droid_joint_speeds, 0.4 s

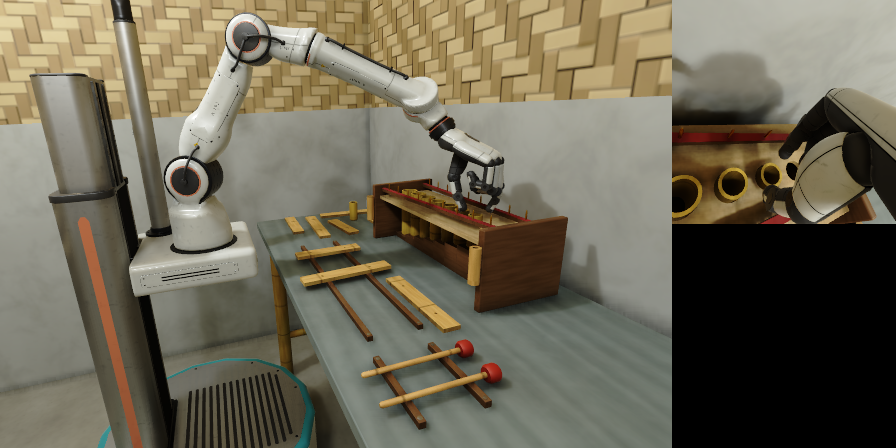R joints 19 24 92 -34 34 29, 716 -258 192, 2 -1 -100, 77 -63 2, 24, tips 21 35 176, 21 98 178, 9 62 104, -14 58 93, -30 56 84. Torso joints 417. Base. Camera 111 -1031 434, 28 91 -29, 95 -31 -4

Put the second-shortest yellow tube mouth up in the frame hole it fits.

[-0.10, -0.18, -0.06, -0.03, 0.29, -0.10, 0.80, 0.000, -0.007, 0.000, 0.001, 0.007, 0.000, 0.000, 0.000, 0.000, 0.000, 0.000, 0.000, 0.000, 0.000, 0.000, 0.000, 0.000, 0.000, 0.000]
